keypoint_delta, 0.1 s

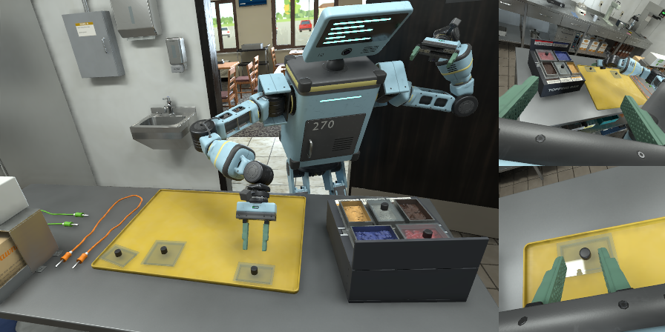R -27 566 632, -12 75 -65, -98 0 18, 43. L 635 172 1099, -63 30 -72, -78 -19 60, 110. Base. Camera 653, -3 44 90, 100 7 0

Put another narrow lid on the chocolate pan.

R499517483493498496494498501 B500500500
